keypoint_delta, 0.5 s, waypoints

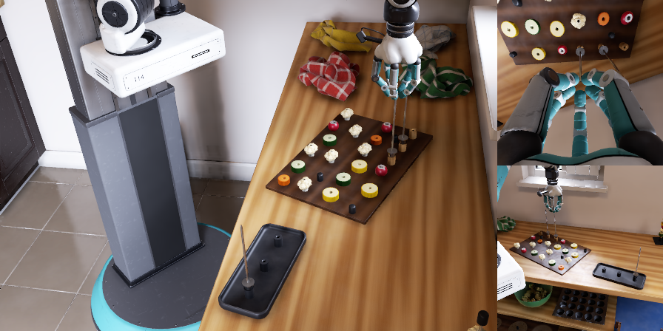R 289 751 1286, 0 100 1, 100 0 -5, 16, tips 0 -16 146, 16 -5 147, 9 13 147, -9 13 147, -15 -5 147. Base. Camera 1797, -5 59 81, 100 8 0

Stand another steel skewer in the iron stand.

R500609501495501498504501497t500501500i500500500m499501500r500500500l500500500 B500500500
